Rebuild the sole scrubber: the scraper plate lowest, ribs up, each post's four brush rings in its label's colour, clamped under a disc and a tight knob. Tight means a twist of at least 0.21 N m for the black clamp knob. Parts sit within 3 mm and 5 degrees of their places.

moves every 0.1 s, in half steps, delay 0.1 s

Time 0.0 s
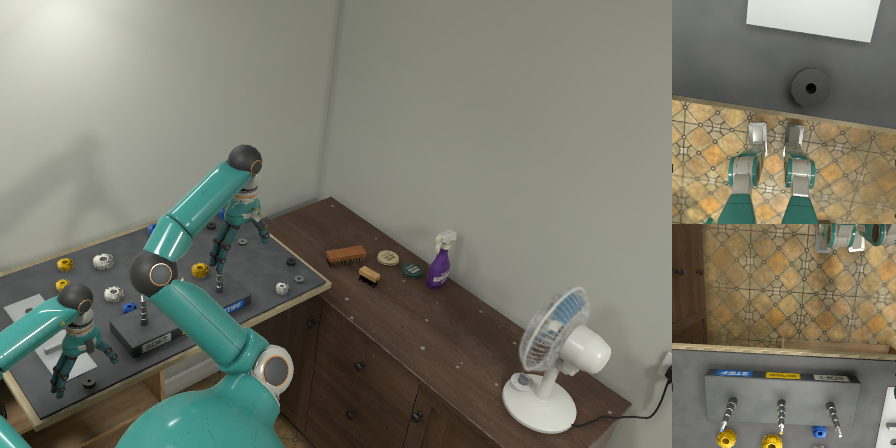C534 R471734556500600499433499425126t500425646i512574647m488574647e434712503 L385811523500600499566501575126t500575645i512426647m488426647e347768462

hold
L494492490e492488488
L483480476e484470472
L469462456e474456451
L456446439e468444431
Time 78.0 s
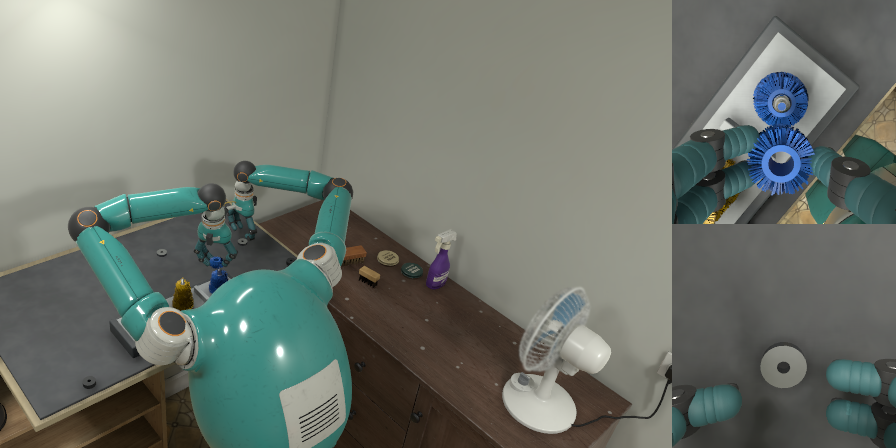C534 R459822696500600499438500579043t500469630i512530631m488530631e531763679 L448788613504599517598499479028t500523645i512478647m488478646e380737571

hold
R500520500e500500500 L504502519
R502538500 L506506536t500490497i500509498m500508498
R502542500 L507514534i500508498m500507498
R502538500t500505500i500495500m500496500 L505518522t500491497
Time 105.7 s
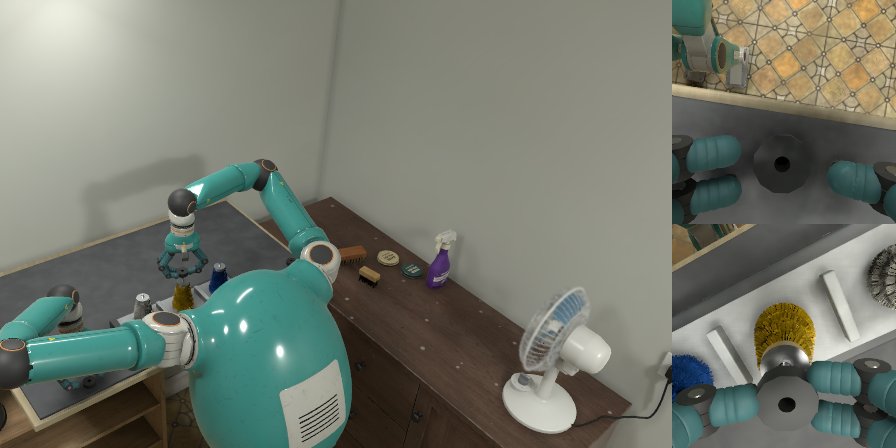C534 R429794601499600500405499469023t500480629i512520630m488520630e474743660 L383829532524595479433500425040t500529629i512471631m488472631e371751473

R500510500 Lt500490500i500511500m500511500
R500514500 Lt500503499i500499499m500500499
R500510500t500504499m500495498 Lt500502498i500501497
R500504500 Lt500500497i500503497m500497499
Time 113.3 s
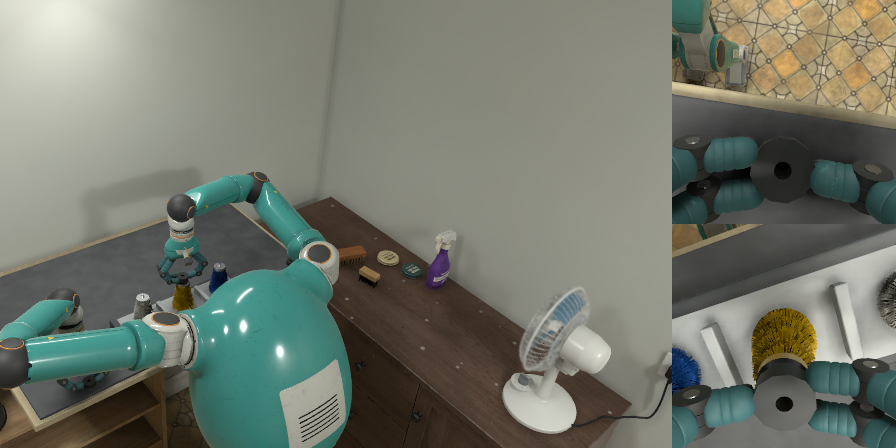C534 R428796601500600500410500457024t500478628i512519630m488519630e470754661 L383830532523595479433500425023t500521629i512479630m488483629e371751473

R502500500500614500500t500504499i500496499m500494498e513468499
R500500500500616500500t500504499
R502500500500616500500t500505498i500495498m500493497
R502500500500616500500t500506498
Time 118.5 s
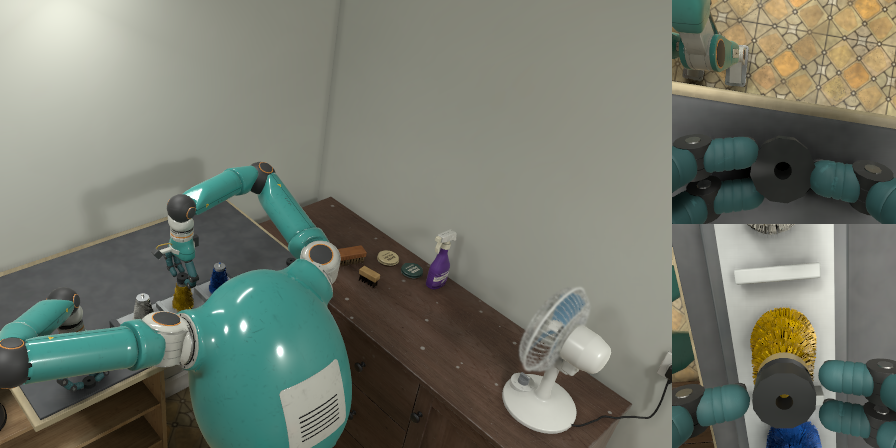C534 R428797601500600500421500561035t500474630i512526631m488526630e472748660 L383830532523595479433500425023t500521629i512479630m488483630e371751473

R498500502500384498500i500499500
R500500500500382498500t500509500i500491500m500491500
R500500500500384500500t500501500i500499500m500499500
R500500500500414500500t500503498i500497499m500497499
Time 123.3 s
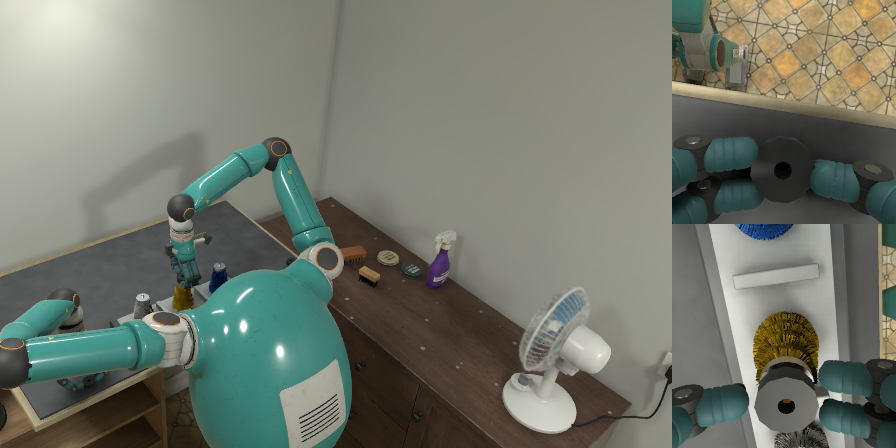C534 R428797601500600500576500435035t500473629i512525630m488526630e481722651 L383830532523595479433500425023t500521629i512479630m488483630e371751473

R500502500500382500500e487534520
R500502500500382500500
R500500498500384500500
R500500498500384500500
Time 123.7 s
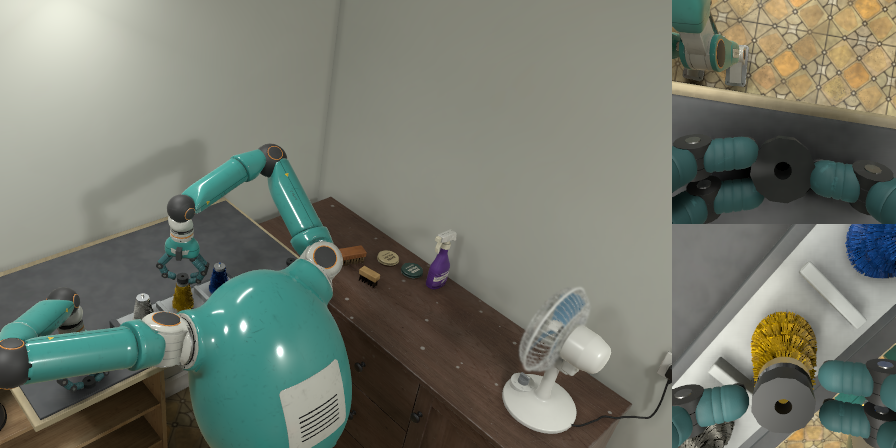C534 R428797601500600500600500507035t500473629i512525630m488526630e479728654 L383830532523595479433500425023t500521629i512479630m488483630e371751473

R500500500500384500500e487532511
R500500500500384498500
R498500500500384500500
R498500500500382500500e490528508
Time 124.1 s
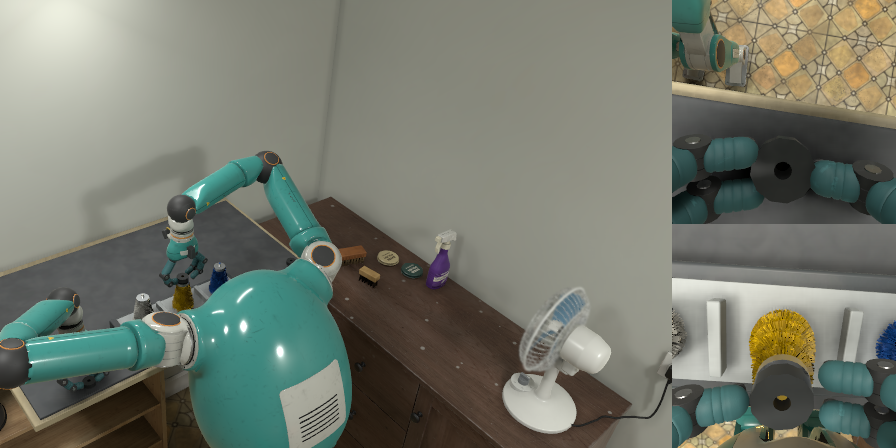C534 R428797601500600500558500582035t500473629i512525630m488526630e476736657 L383830532523595479433500425023t500521629i512479630m488483629e371752473

R500502498500382500500
R500500498500384500500
R500500500500384498500
R500500502500384500500
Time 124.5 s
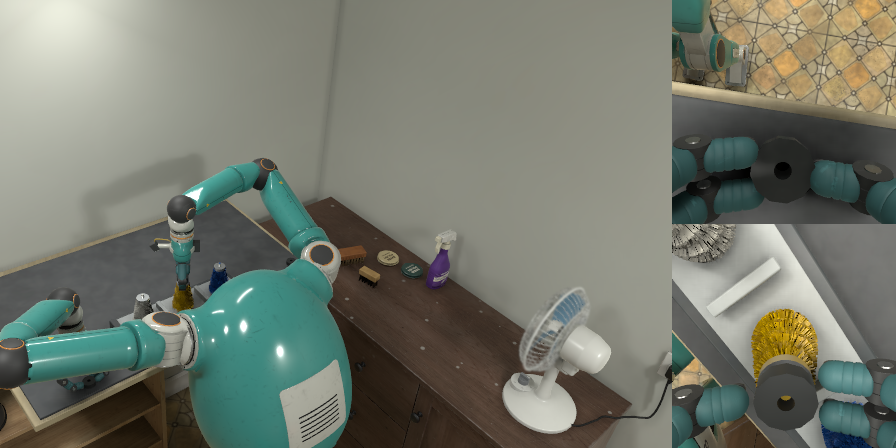C534 R428797601500600500472500596035t500473629i512525630m488526630e474743659 L383830532523595479433500425023t500521629i512479630m488483629e371751473

R500500500500384500500e492528506
R500500500500384500500
R500500500500382498500
R500502500500382498500t500505500i500494500m500494500e490524500
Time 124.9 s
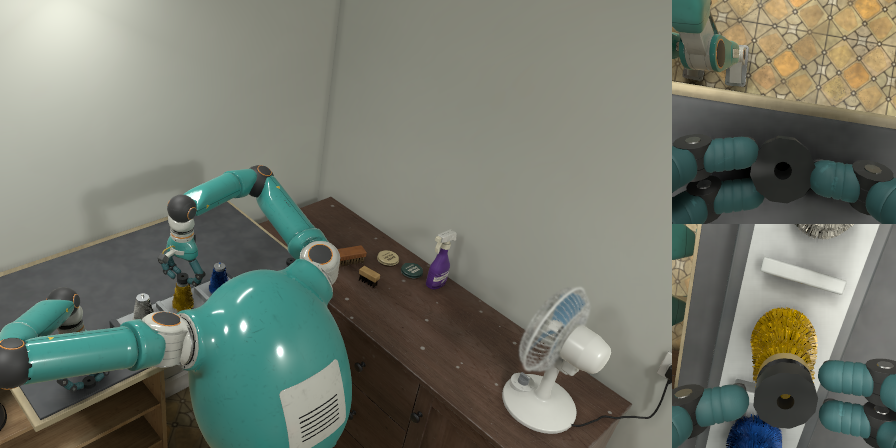C534 R428797601500600500404500529035t500473629i512525630m488526630e471752661 L383830532523595479433500425023t500521629i512479630m488483629e371751473

R500502500500384500500t500503500i500499500m500498500
R500500500500398500500t500502499i500498499m500498499
R500500500500442500500t500503500i500496500m500496500
Rm500495500
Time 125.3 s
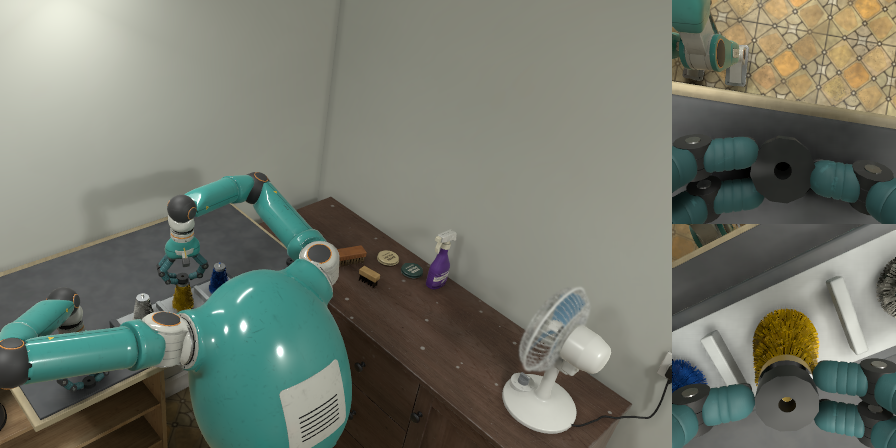C534 R428797601500600500412500453029t500476629i512523630m488523630e469756661 L383830532523595479433500425023t500521629i512479630m488483629e371751473

hold
Rt500498500i500495500m500501500
R500502500500514500500t500501499i500499499m500498499e502488498
R500502500500558500500t500505497i500497498m500496498e513458497
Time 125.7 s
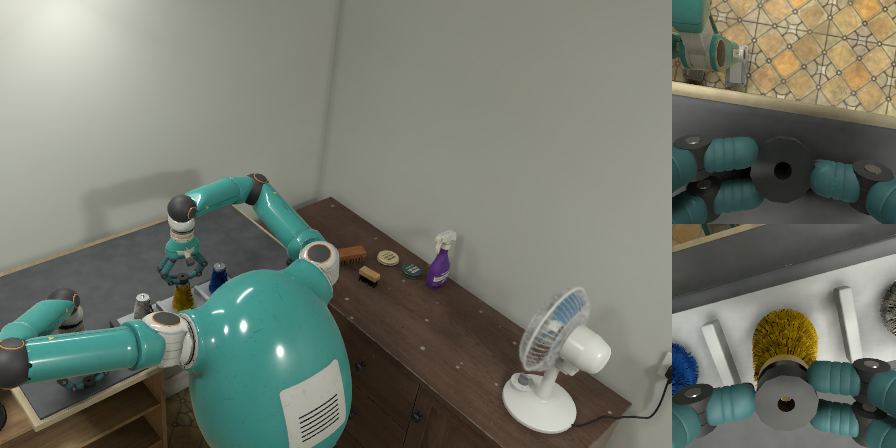C534 R428797601500600500413500450025t500477630i512519631m488520631e469756661 L383830532523595479433500425023t500521629i512479630m488483629e371751473

R500500500500600500500t500507497i500496498m500494498
R500498502500616500500m500493497e515460497
R500500502500618500500i500496498
R500500502500616500500t500507497i500494498m500492497
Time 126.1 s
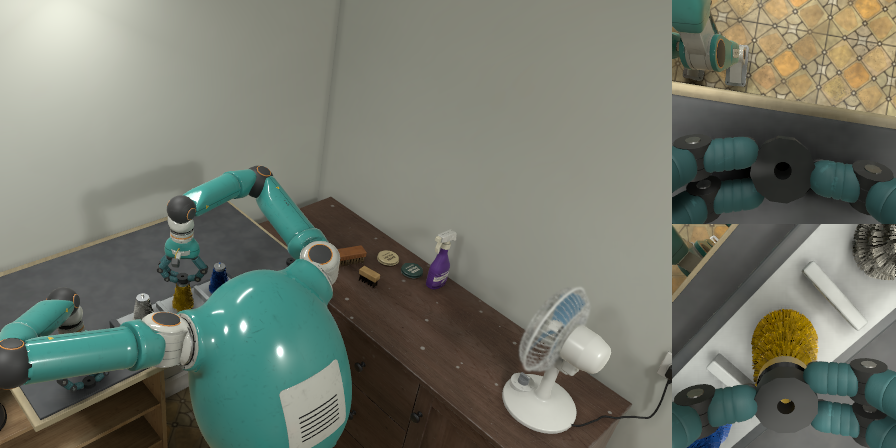C534 R428797601500600500402500522023t500479629i512518630m488520630e472746660 L383831532523595479433500425023t500521629i512479630m488483629e371752473

R500498502500616502500e515464495
R502498502500616502500
R502500502500614500500e511480498
R502500502500614500500
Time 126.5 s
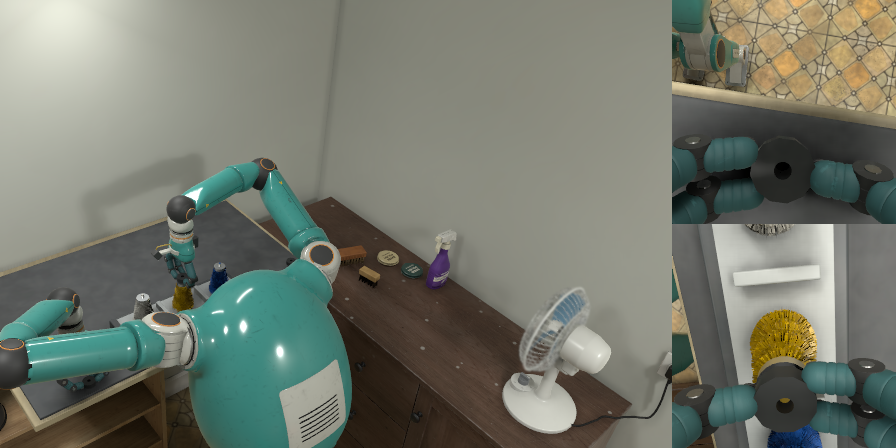C534 R428797601500600500445500584022t500479629i512517630m488519630e475741659 L383830532523595479433500425023t500521629i512479630m488483630e371752473

R502500500500616500500
R502500500500616500500
R502500500500616500500e515464489
R502500500500618500500
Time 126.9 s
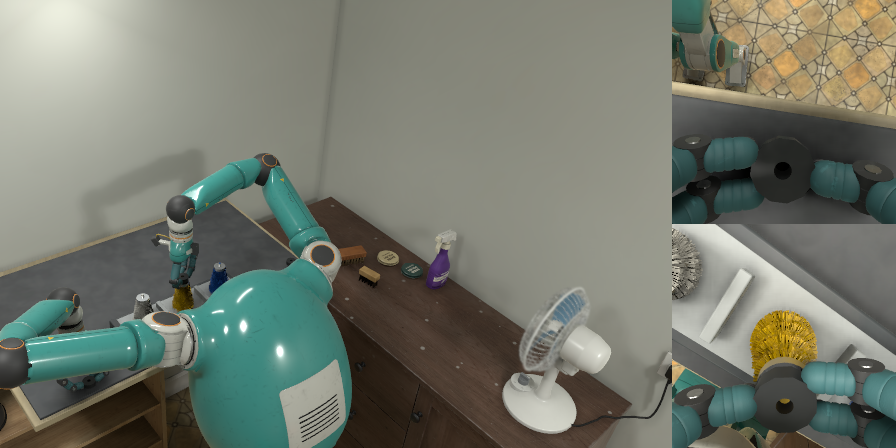C534 R428797601500600500539500592022t500479629i512517630m488519630e477734657 L383830532523595479433500425023t500521629i512479630m488483629e371751473

R502500500500618500500
R502500500500616500500e514462483
R502500500502616500500
R502500500502618500500
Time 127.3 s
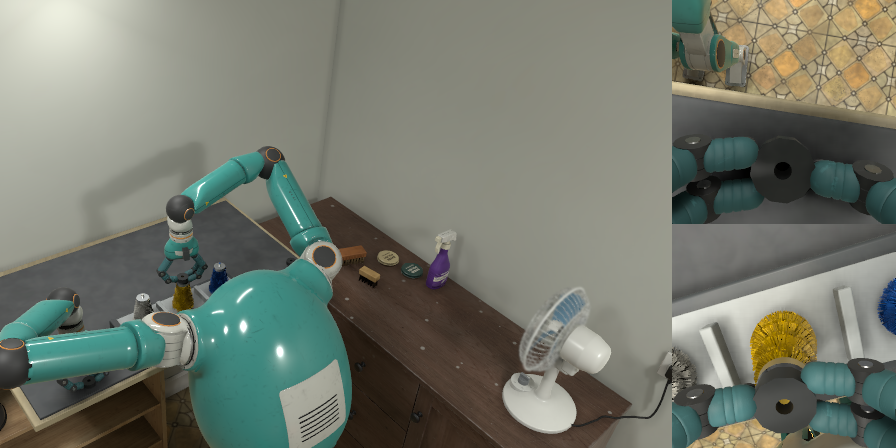C534 R428797601501600499592500538022t500479629i512517630m488519630e479728654 L383830532523595479433500425023t500521629i512479630m488483629e371751473

R502500500500618502500
R502500500500616502500e514462474
R500500500500616500500
R500500500500616500500
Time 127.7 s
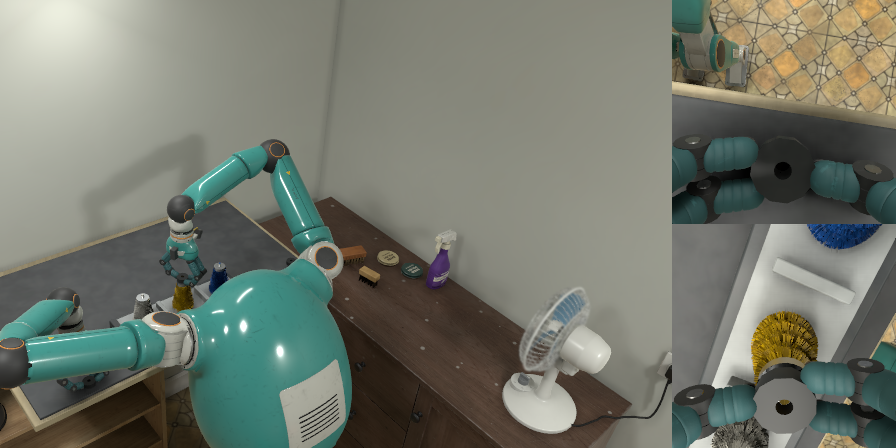C534 R428797601500600500588500452022t500479629i512517630m488519630e482720649 L383830532523595479433500425023t500521629i512479630m488483629e371751473

R500500502500616500500
R500500502502618500500e513460460
R500500502502618500500t500505498i500497499m500495498
R500500502500616500500t500501500i500499500m500498500
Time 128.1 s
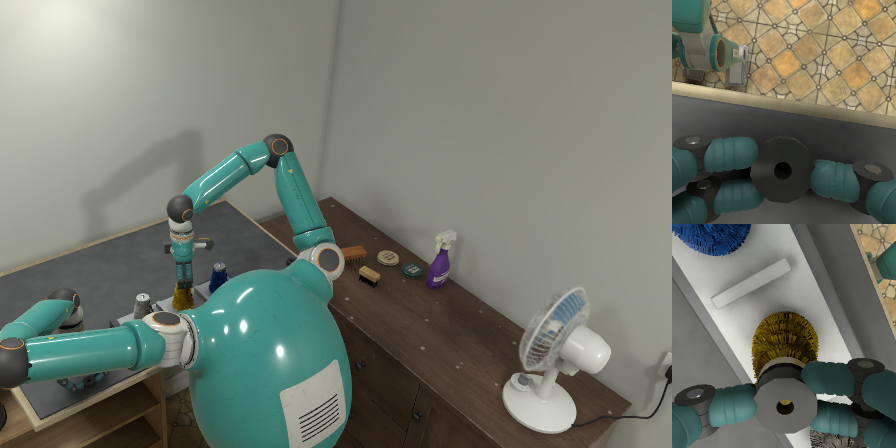C534 R428797601500600500507500400022t500479629i512517630m488519630e485710640 L383831532523595479433500425023t500521629i512479630m488483629e371752473

R500500502500606502500t500499500i500501500m500501500
R499500504500564502500t500497500i500502500m500502500
R499500504500520500500t500496500i500503500m500503500
Rt500495500i500505500m500504500
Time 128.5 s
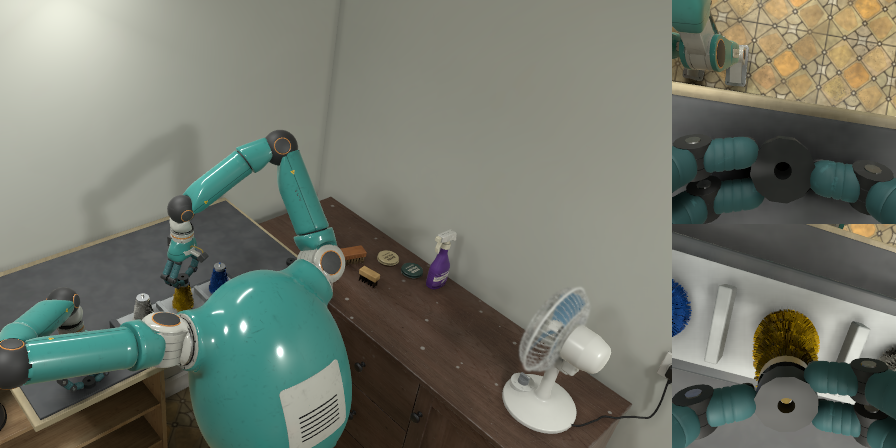C534 R428797601500600500448500415026t500477629i512519630m488522631e486706635 L383830532523595479433500425023t500521629i512479630m488483629e371752473

Rt500497500i500507500m500504500
Ri500507499
R500500498500464500500i500504500m500501500
R500500498500416500500i500501500e487538548
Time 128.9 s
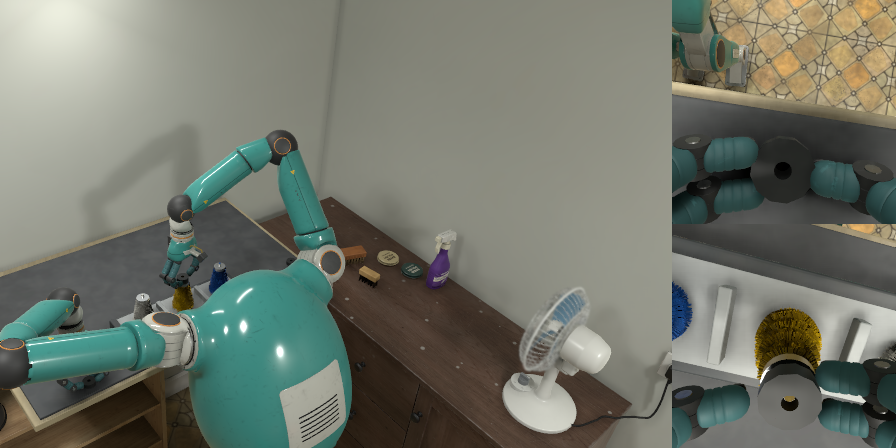C534 R428797601500600500448500414035t500474629i512525630m488526631e486706635 L383830532523595479433500425023t500521629i512479630m488483629e371752473

R500500500500390498500
R498500502500384498500
R498500500500384500500i500499500
R500500498498384500500
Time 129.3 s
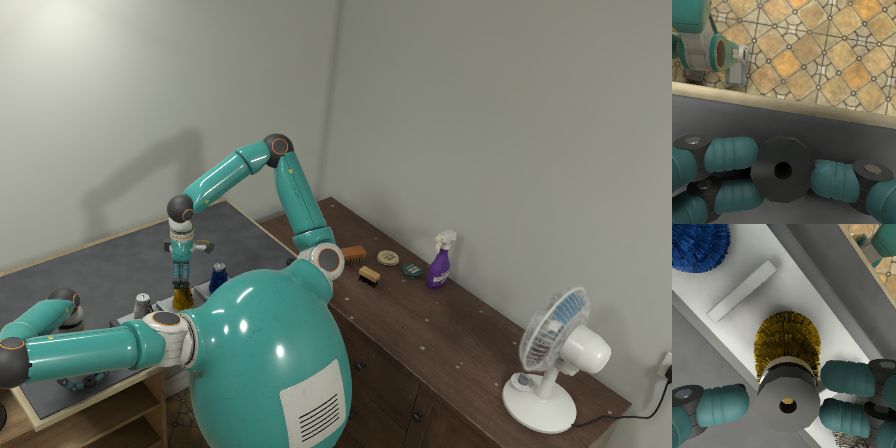C534 R428797601500600500520500402036t500473629i512526630m488526631e483714645 L383830532523595479433500425023t500521629i512479630m488483629e371751473

R500502498498384500500
R498502500500384500500e487534522
R500500500500382500500
R500500498500382500500
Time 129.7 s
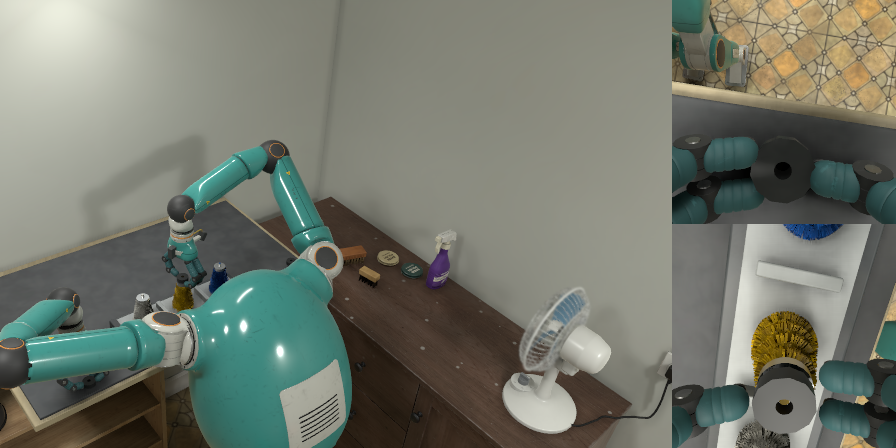C534 R428797601500600500593500464035t500473629i512526630m488526631e480725653 L383830532523595479433500425023t500521629i512479630m488483629e371752473

R500500498500384500500e487530513
R498500500500384498500
R498500500500384500500
R500502500500384500500
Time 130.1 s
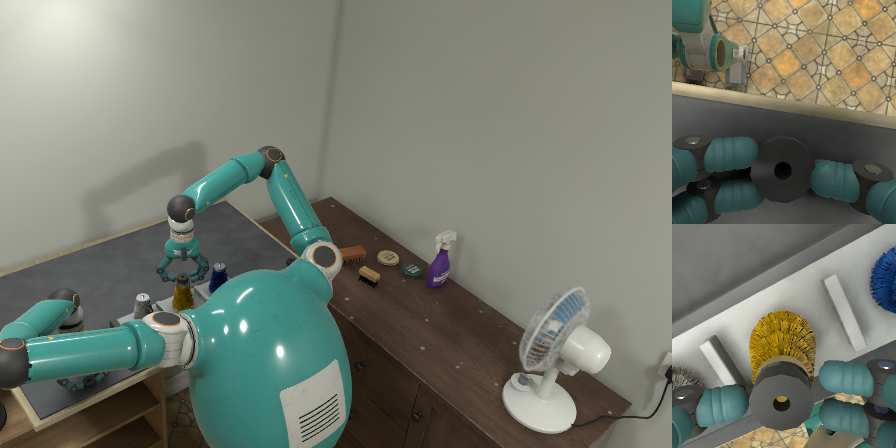C534 R428797601500600500587500550035t500473629i512526630m488526631e477733656 L383830532523595479433500425023t500521629i512479630m488483629e371751473

R502502500500384500500e489532512
R500500498500384500500
R500500498500384500500
R500500500500386500500e495516505
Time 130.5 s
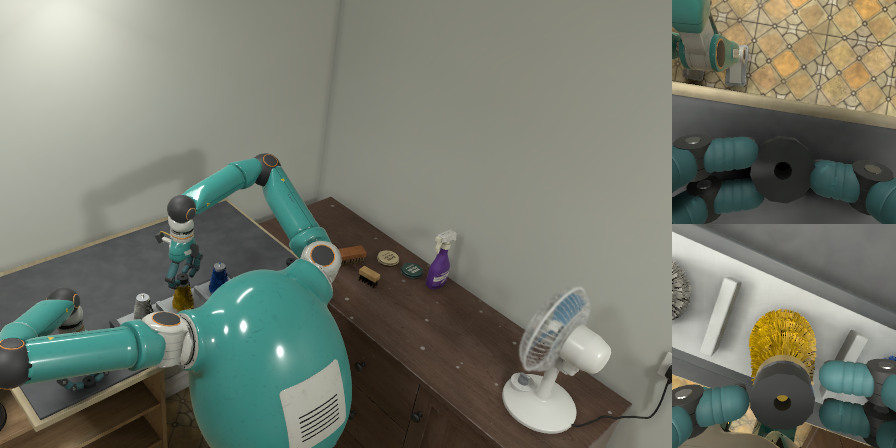C534 R428797601500600500517500599035t500473629i512526630m488526631e475740659 L383830532523595479433500425023t500521629i512479630m488483629e371751473

R500500500500388500500
R500500500500386500500
R500502502500384498500e488530506
R500500502500384498500
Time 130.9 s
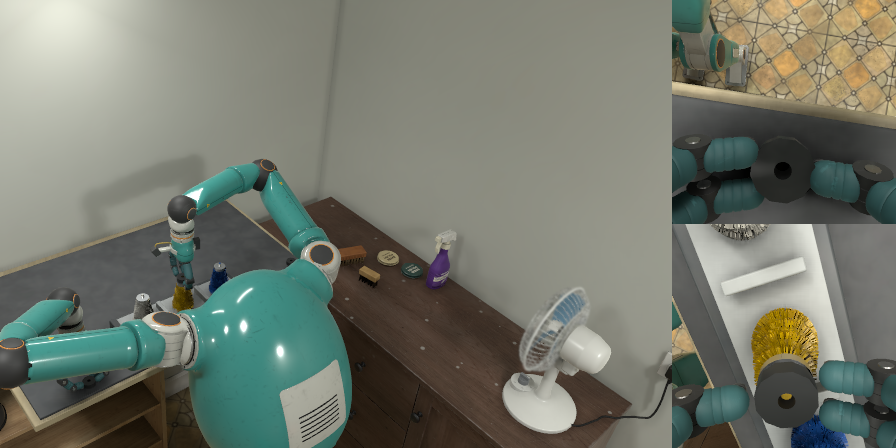C534 R428797601500600500435500576035t500473629i512526630m488526631e473745660 L383830532523595479433500425023t500521629i512479630m488483629e371751473

R500500498500384500500
R498500498500382500500m500499499e487530501
R498500500500382500500t500509500i500491500m500490499
R500500500500384500500t500512501i500488501m500488500e492522500
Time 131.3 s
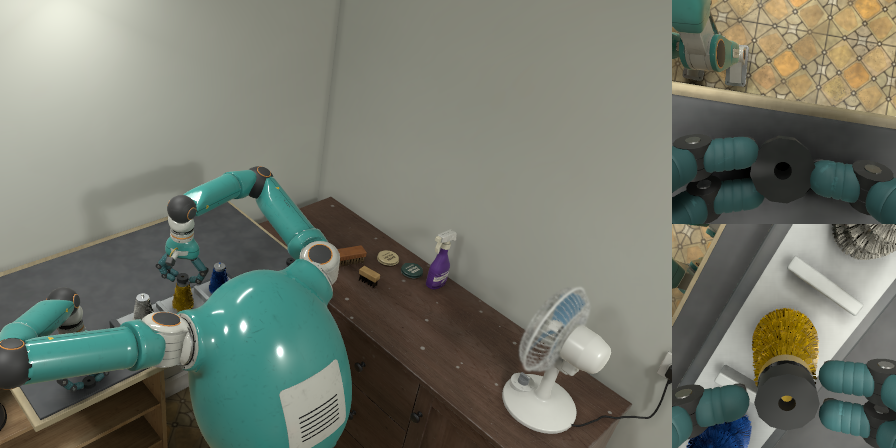C534 R428797601500600500400500509035t500473629i512526630m488526631e471750661 L383830532523595479433500425023t500521629i512479630m488483629e371751473

R500502502500416500500t500508500i500492500m500492500
R500500500500462500500t500501498i500500499m500499499
Rt500507493i500496495m500493494
Rt500513490i500491493m500488492
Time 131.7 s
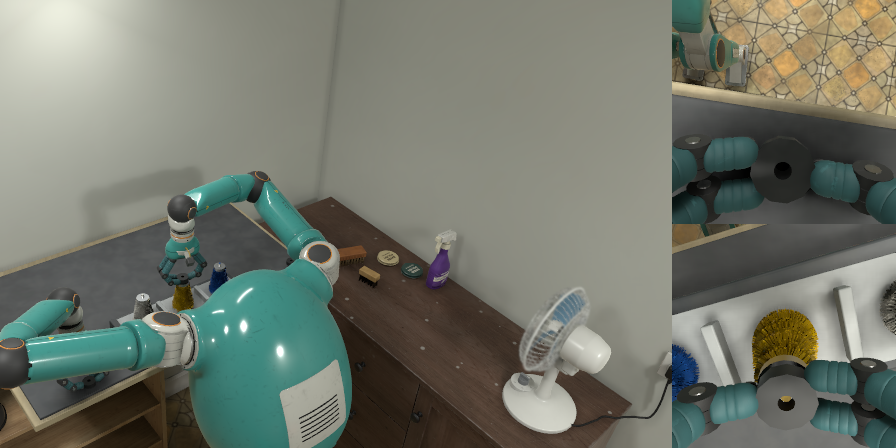C534 R428797601500600500413500450024t500479630i512519631m488520631e470754661 L383830532523595479433500425023t500521629i512479630m488483629e371751473

Rt500513492m500489494
R498500500500530500500t500515492i500488495m500486494
R498500500500578500500
R498500500500606500500
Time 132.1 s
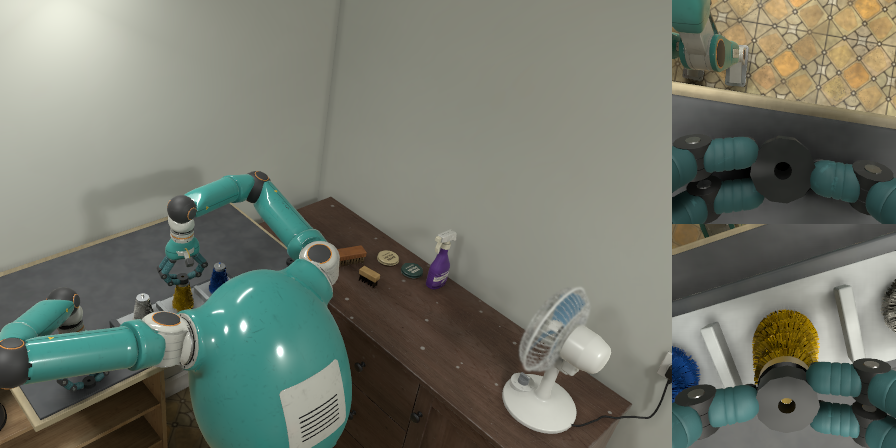C534 R428797601500600500406500466023t500480628i512519629m488519630e470752661 L383830532523595479433500425023t500521629i512479630m488483629e371751473

R500500502500614500500e513468499
R500500502500616500500
R500500502502616500500
R500500502500616500500
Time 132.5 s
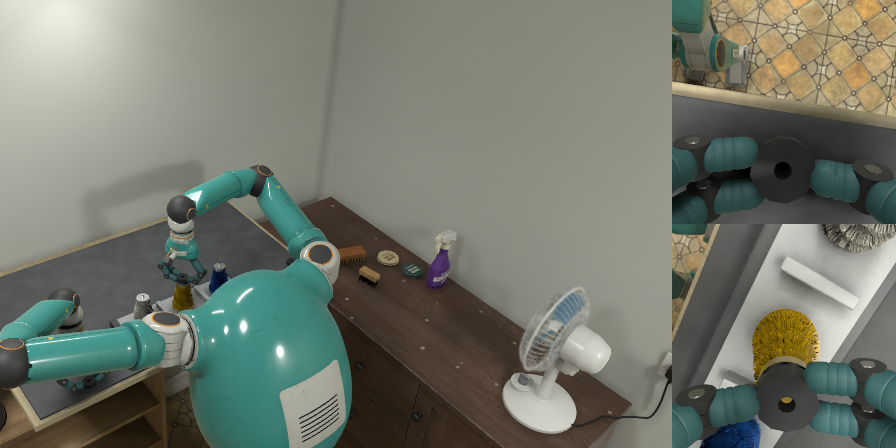C534 R428797601501600500413501549022t500480628i512518630m488519630e472746660 L383830532523595479433500425023t500521629i512479630m488483629e371751473

R500500502500616502500e512466492
R500500502502616502500
R502500502502614500500
R502500502500614500500
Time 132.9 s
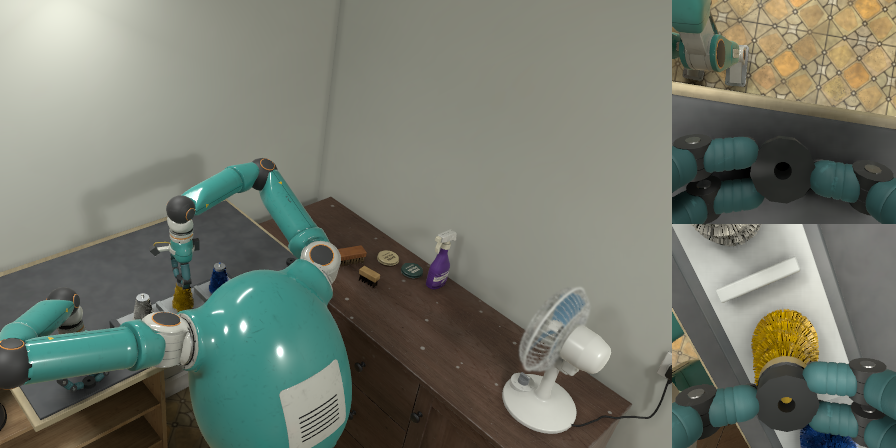C534 R428797601500600500472500596022t500480628i512518630m488519630e474741659 L383830532523595479433500425023t500521629i512479630m488483629e371752473

R502500502502616500500e513464489
R502500502502616500500
R502500502502616500500
R503500503502600500500e513466487
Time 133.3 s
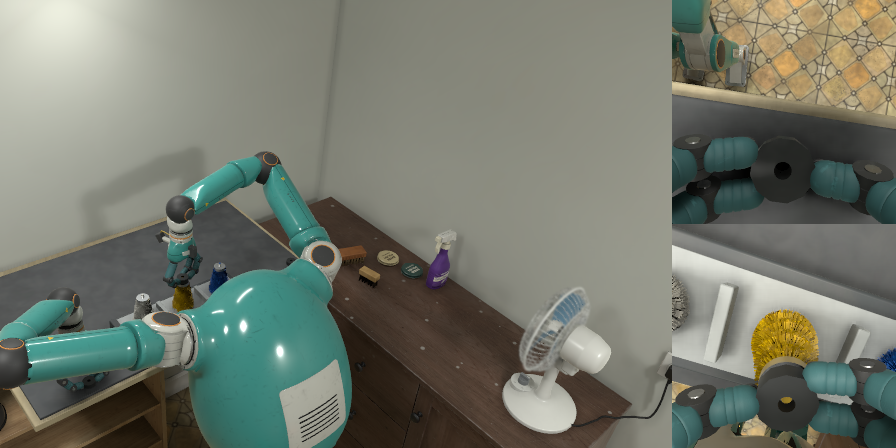C534 R428797601500600499564500577022t500480629i512517630m488519630e477733656 L383830532523595479433500425023t500521629i512479630m488483629e371751473

R503500503502576500500
R503500503502562500500
R503500503500558500500
R504500501500556498500
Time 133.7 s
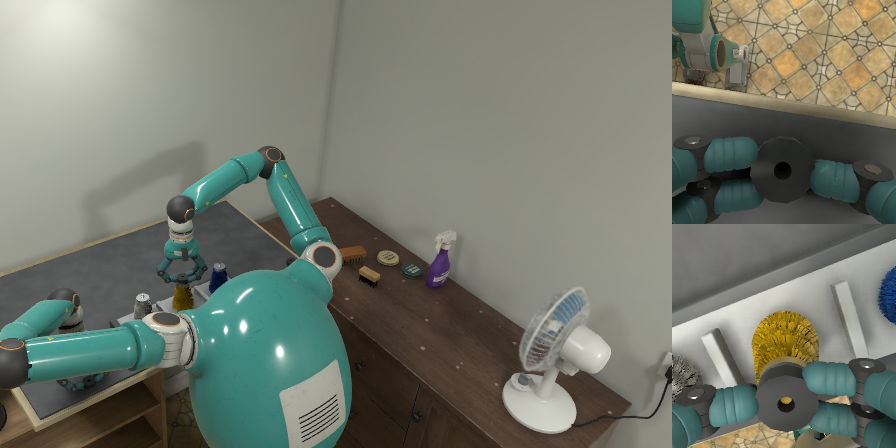C534 R428797601499600500596501530022t500480629i512517630m488519630e479728654 L383830532523595479433500425023t500521629i512479630m488483629e371751473

R504500501500556498500
R502500500500558498500e507476485
R502500500502558500500
R502500500502556500500
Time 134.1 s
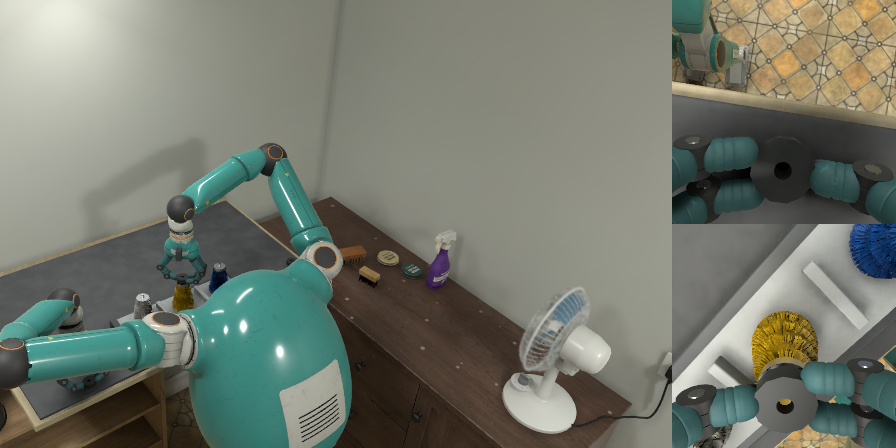C534 R428797601500600499600500492021t500480628i512517630m488519630e480725652 L383831532523595479433500425023t500521629i512479630m488483629e371752473

R502500500500556500500
R502500500500558500500
R502500500500558500500
R502500500500558500500
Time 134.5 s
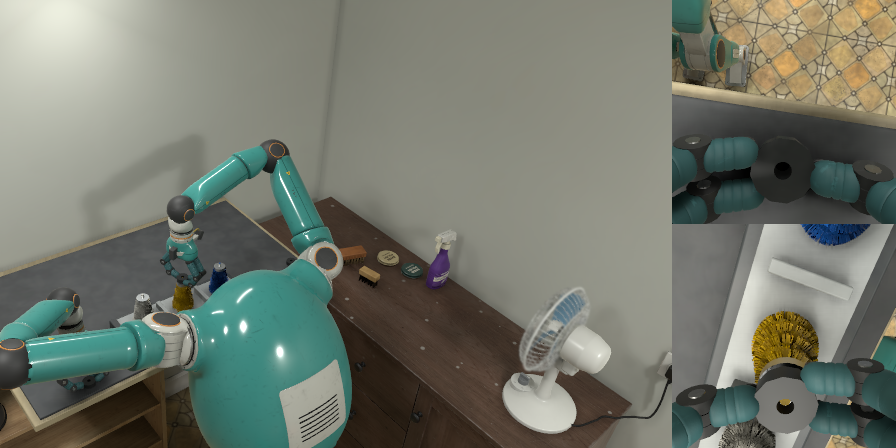C534 R428797601500600500585500447021t500480628i512516630m488519630e482720649 L383830532523595479433500425023t500521629i512479630m488483629e371752473

R502500500500558500500
R502500500500558500500
R500500500500558500500t500515492i500492496m500486493e506476481
R500500500500548500500
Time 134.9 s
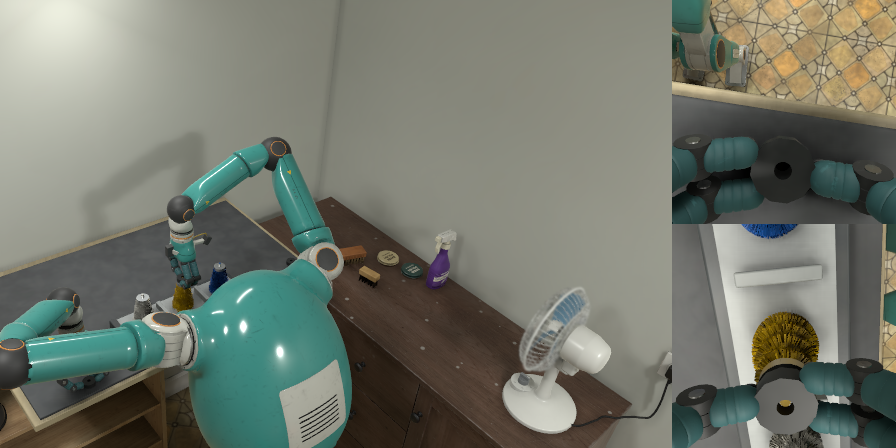C534 R428797601500600500559500419020t500480628i512516629m488519630e483718647 L383830532523595479433500425023t500521629i512479630m488483629e371752473

R500498500500532500500
R500500500500522500500 Lt500497499i500505498m500498502
R500500500502520500500 Lt500496498
R500500500500520500500 Li500506497m500499501
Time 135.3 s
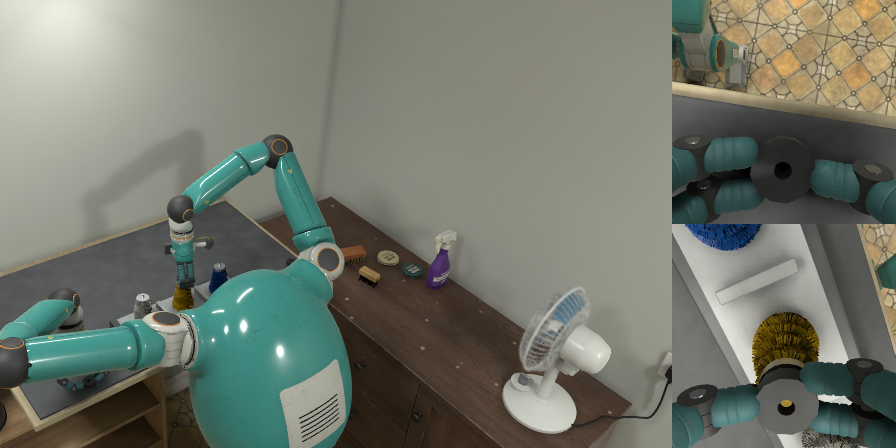C534 R428797601500600500534500406020t500480628i512516629m488519630e484714644 L383830532523595479433500425023t500521629i512479630m488483630e371751473

R500500500500520500500 Lt500495498
R500500500500522500500
R498500500500522500500
R498500500500520500500
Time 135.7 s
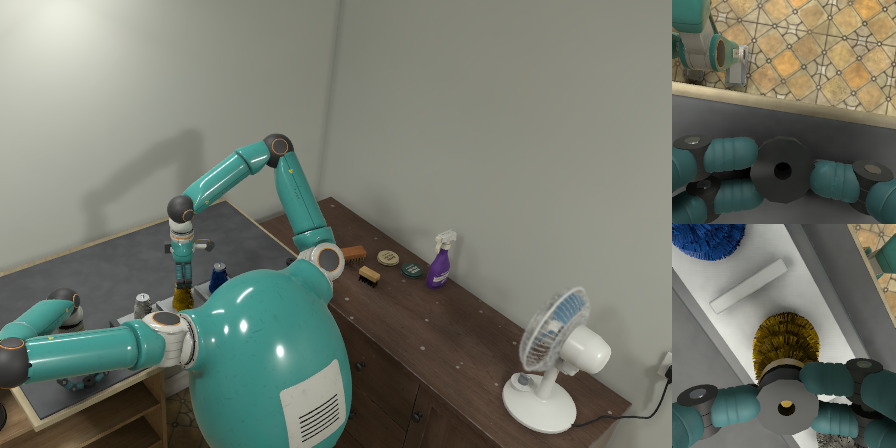C534 R428798601500600500520500402020t500480628i512516629m488519630e484713643 L383831532523595479433500425023t500521629i512479630m488483629e371751473

R498498500500520500500e499504504
R498498500500522500500e498510510
R498500502500522500500
R498500500502522500500
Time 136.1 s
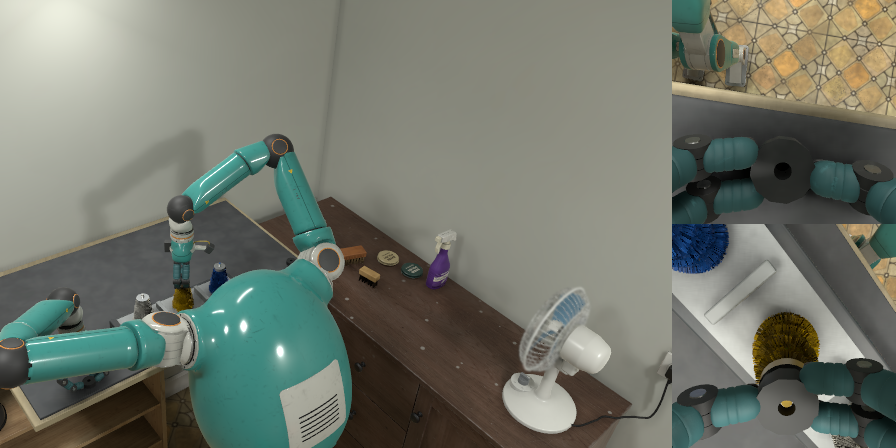C534 R429797601501600499508499400020t500481628i512516629m488519630e484714644 L383831532523595479434500425022t500521629i512479630m488483629e371751473

R498498500502522500500
R498500502500520500500
R498500502500520500500
R498500502500522500500
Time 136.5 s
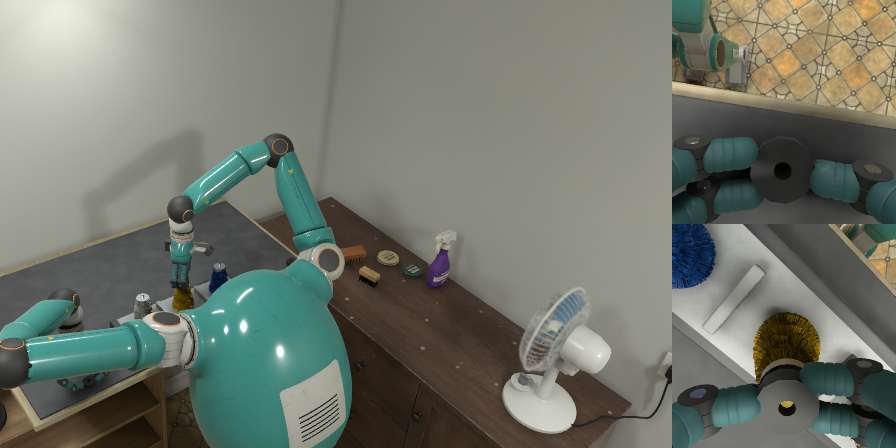C534 R429798601501600500492500400020t500481628i512516629m488520630e484713643 L383831532523595479434500425023t500521629i512479630m488483629e371751473

R500500500500494500500 L500500500
hold
hold
hold
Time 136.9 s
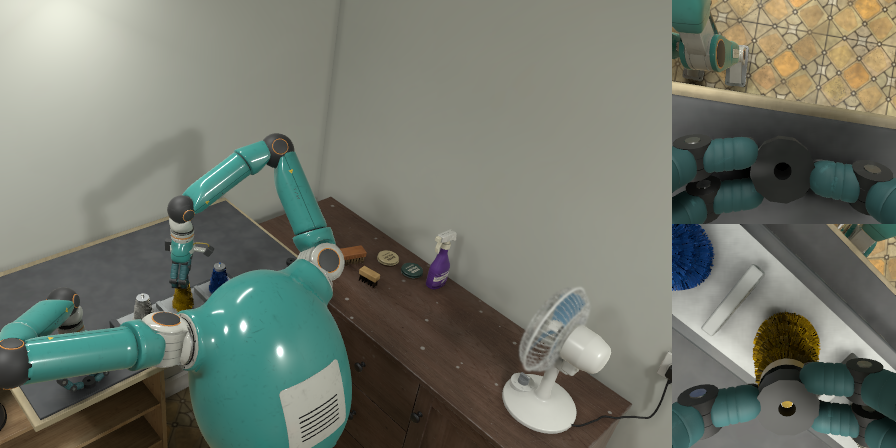C534 R429798601500600500494500400020t500481628i512516629m488520630e484713643 L383830532524595479434500425023t500521629i512479630m488483630e371751473

hold
Rt500509496i500495498m500491496 L500480500t500497499i500505498m500499501
R500498500t500502500i500499500m500498500 L500458502
Rt500499500i500501500m500501500 L504444509500502500500
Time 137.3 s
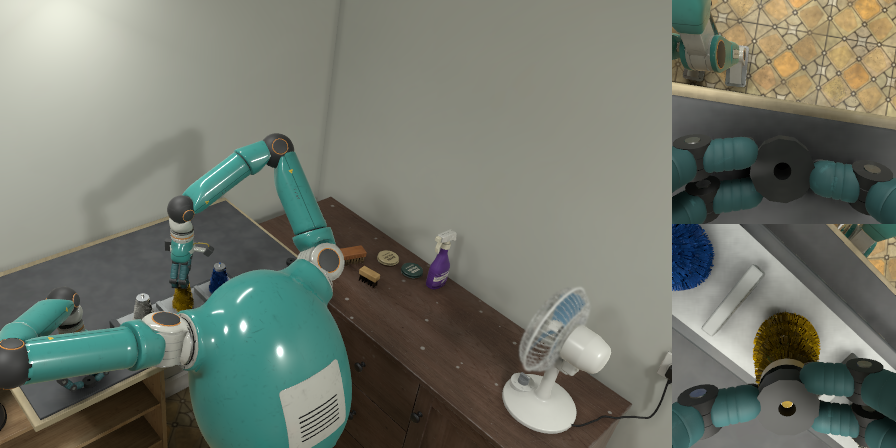C534 R429797601500600500493500400021t500480629i512516630m488520630e484713643 L383827532523595479433500425023t500521629i512479630m488482630e372751472

R498498500t500498500i500502500m500502500 L508442520500506500500
R498496500t500497499i500504499m500503499 L513440534500510500500
R500492500t500501499i500500499m500499499 L517440545500512500500t500496498m500501500
R503472503500498500500t500494500i500508500m500506500 L522442558500516500500i500506498
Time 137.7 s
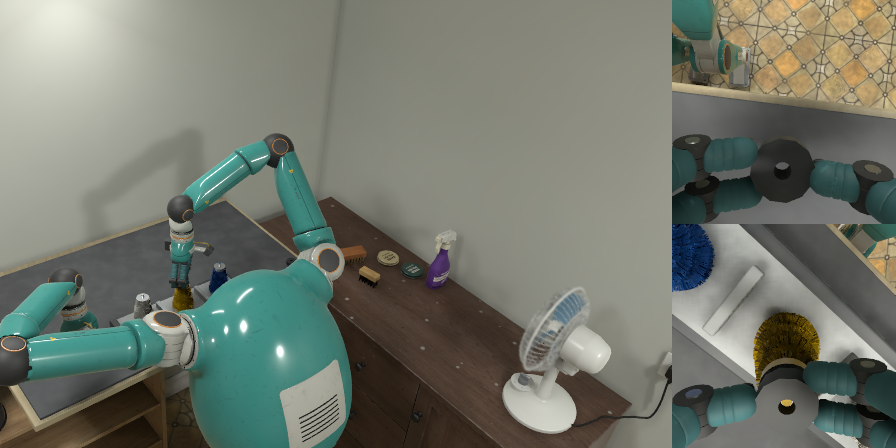C534 R429797601501600500493500400026t500477629i512519630m488523630e484713643 L385814537522595478429500429023t500521629i512479630m488482630e368750478

R508456508500490500500t500492500i500512500m500508500e521502517 L526444567498518498500
R527460527500470500500t500492501m500507501e534518542 L529444572498520498500
R547474547500450500500i500506501 L529444574500520500500e470478596
R564490563498430500500i500501500 L530446574500520500500e480472598
